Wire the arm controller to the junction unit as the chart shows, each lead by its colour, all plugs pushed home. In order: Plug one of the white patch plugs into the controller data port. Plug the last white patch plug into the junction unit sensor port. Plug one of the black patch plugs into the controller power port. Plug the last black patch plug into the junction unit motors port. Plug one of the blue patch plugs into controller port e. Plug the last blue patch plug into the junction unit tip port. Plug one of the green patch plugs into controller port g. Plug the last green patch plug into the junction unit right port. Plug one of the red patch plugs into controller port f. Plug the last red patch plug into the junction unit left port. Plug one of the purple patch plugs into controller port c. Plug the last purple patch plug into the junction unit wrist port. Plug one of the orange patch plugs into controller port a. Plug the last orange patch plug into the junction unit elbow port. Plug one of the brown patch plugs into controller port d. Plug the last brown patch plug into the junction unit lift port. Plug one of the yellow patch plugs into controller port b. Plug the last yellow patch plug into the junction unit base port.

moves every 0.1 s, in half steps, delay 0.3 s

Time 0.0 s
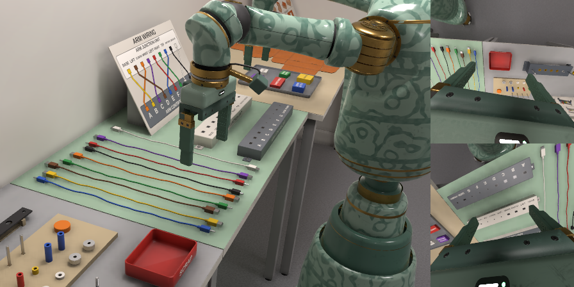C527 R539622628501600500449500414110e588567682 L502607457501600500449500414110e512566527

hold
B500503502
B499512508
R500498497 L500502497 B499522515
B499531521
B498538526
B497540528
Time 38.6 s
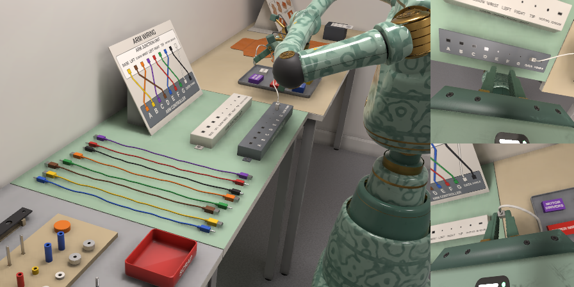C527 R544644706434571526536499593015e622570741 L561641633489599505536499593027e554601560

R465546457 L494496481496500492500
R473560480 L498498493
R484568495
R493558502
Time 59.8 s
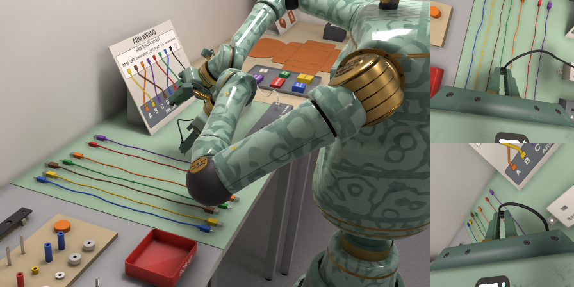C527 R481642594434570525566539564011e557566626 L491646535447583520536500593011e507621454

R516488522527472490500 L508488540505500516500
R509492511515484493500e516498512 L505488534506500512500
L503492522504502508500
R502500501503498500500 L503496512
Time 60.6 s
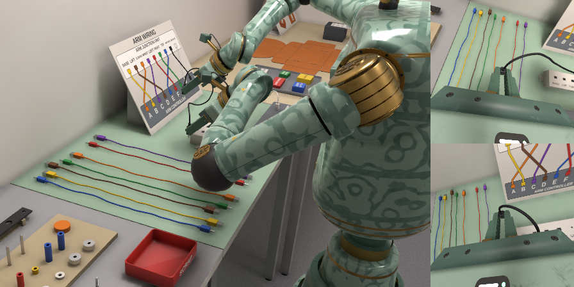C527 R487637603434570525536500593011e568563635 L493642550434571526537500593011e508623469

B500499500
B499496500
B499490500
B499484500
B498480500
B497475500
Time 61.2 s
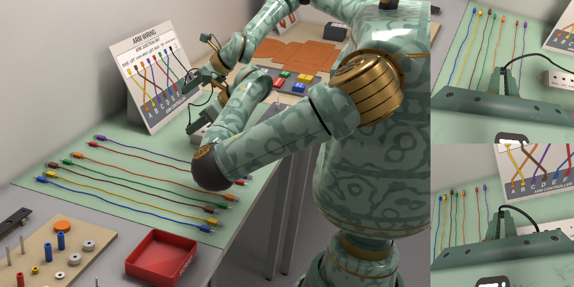C527 R487637604434570525536500593011e569563636 L493642550435571526537500593011e509623469

B496470500
B496465500
B496461500
B495458500
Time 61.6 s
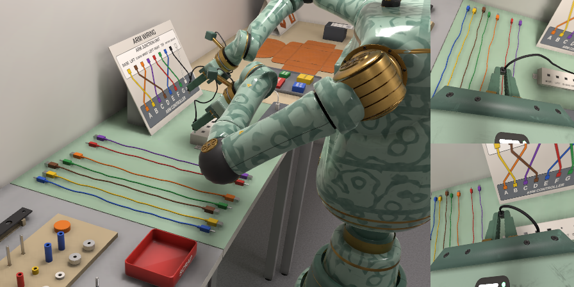C527 R492637613434570525536500593011e574563647 L498642560435571526537500593011e514623480

B494454500
B494451500
B494449500
B494447500
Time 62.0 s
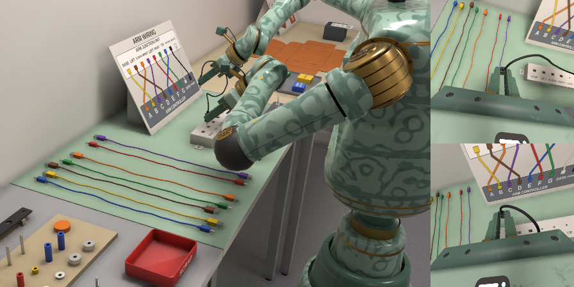C527 R499637627434570525536500593011e581563659 L506642574435571526537500593011e521623492

B494445500
B494445500
B493444500
B493443500
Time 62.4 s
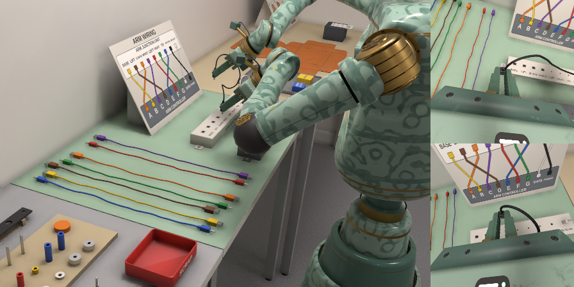C527 R510637647434570525536500593011e591563679 L516642594435571526537500593011e532623513

B494445499
B494445500
B494447500
B494449500
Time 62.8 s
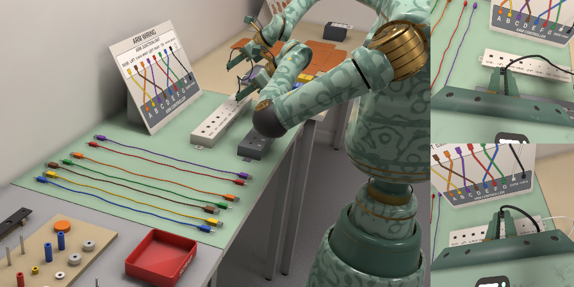C527 R524637672434570525536500593011e606563707 L530642619434571526537500593011e546623541

B494452500
B495455500
B495457500
B496461500
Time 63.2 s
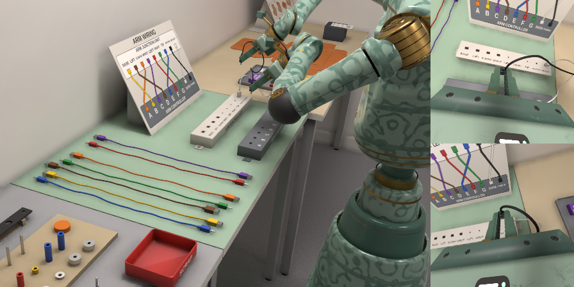C527 R535637693434570525536500593011e617563727 L541642640434571526537500593011e557623561

B496466500
B496471500
B497475500
B498479500
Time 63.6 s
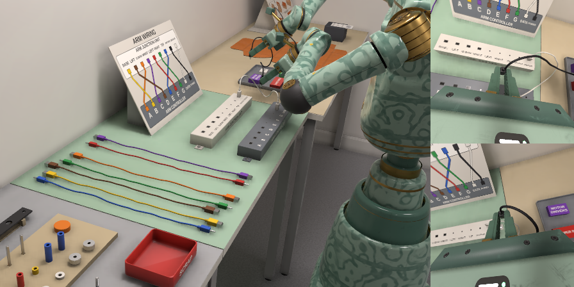C527 R543637708434570525536500593011e624563739 L549642655434571526537500593011e564623573

B498484500
B499490500
hold
R500498497
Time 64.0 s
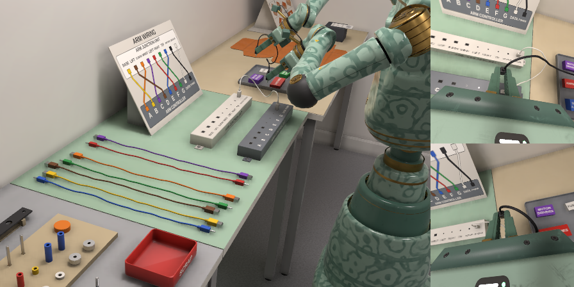C527 R548637718434570525536500593011e629563750 L554642665434571526537500593011e569623584

hold
hold
hold
hold
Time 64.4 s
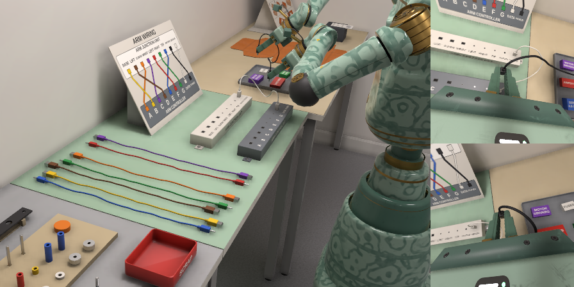C527 R549637720434570525536500593011e630563752 L555642667434571526537500593011e570623586

R507506508 L515506503
R513514517 L536512509
R519522529 L560522517
R522528534e536538529 L576534521
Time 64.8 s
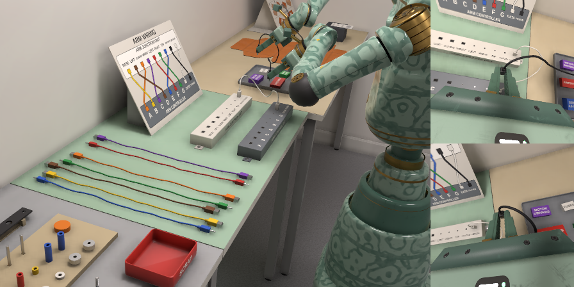C527 R549637721434570525536500593011e631563752 L556642667434571526537500593011e571623586

R522526531e534538525 L571548518
R515518523 L552558513
R507508510 L526564509
L499566504500500497500
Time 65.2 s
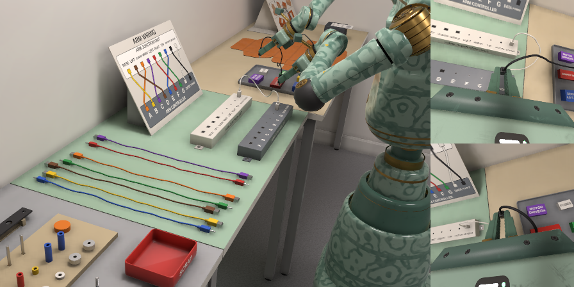C527 R553642726434571525536500593011e635568756 L567647670435571526537500593011e577629591

L477542508
L466516512
L470498510
L482492507
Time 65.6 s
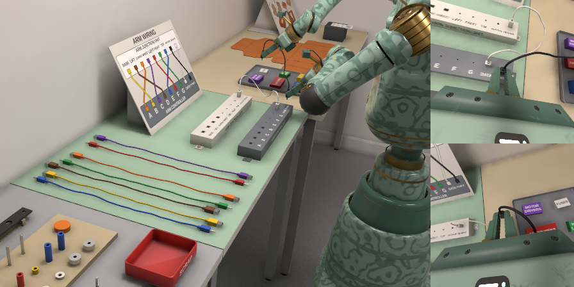C527 R555645729434570525536500593011e638571758 L573662673435571525536500593011e579630593

L490492503
L496496502
hold
hold
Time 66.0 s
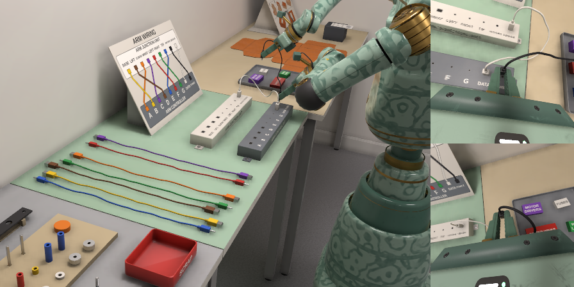C527 R555644729434570525536500593011e638570758 L567662675435572526537500593011e576628593

hold
L503500500
L506504502
L509506501
L509508501502498501500
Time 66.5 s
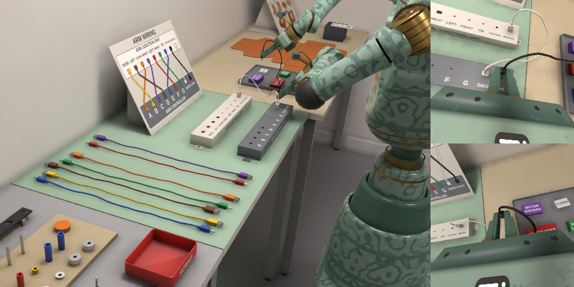C527 R555644729434570525536500593011e638570758 L567662675435571526537500593011e576628593

L507508500
L506508502
L506508502
L504508501
